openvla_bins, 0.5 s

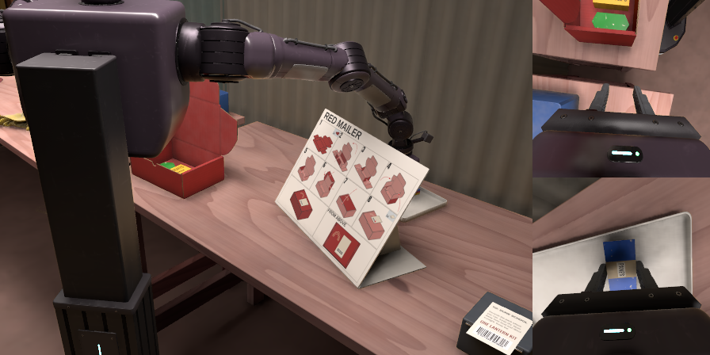R 399 33 1506, 15 85 51, 41 41 -81, 52. L -503 -192 1647, 25 94 22, -66 33 -68, 44. Base. Camera 724, 1 -89 -45

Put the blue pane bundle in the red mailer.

128 128 129 127 128 128 109 128 128 128 128 128 128 101 128 128 128
